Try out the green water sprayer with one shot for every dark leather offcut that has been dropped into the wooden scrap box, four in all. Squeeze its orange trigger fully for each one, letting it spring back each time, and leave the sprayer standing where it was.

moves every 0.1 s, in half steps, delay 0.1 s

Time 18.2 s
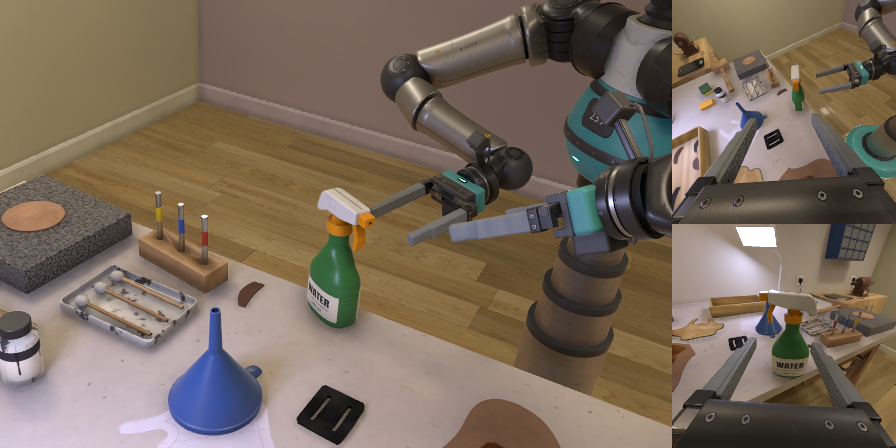C530 R529627471419520446445504584080e538599555 L544586409444557560577509563080e634581398

done
